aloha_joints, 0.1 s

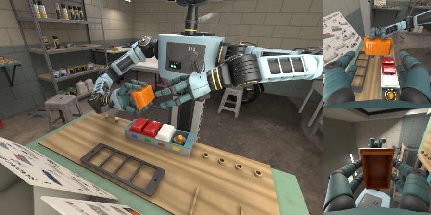R joints 42 43 -57 91 -9 58 -107, 464 -22 252, -7 94 33, -2 33 -94, 55, tips 19 -35 131, 19 36 131, -19 36 131, -19 -35 131. L joints 99 64 -98 113 -33 43 -151, 458 64 281, 8 -90 -42, -99 -10 2, 95, tips 19 56 132, 19 -56 131, -19 -56 131, -19 56 131. Torso joints 725. Base. Camera 878 236 464, -81 -37 -47, -43 90 4
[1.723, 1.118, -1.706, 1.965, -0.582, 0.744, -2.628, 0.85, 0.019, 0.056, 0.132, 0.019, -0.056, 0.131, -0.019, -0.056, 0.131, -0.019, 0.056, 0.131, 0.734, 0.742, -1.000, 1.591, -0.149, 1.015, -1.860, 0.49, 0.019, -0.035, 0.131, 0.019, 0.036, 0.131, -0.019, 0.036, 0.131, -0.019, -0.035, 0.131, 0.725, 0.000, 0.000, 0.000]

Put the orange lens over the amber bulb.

[1.695, 1.094, -1.676, 1.941, -0.548, 0.752, -2.691, 0.86, 0.019, 0.056, 0.131, 0.019, -0.056, 0.131, -0.019, -0.056, 0.132, -0.019, 0.056, 0.131, 0.700, 0.701, -0.978, 1.577, -0.117, 1.020, -1.898, 0.36, 0.019, -0.028, 0.130, 0.019, 0.025, 0.129, -0.019, 0.025, 0.129, -0.019, -0.024, 0.129, 0.725, 0.000, 0.000, 0.000]
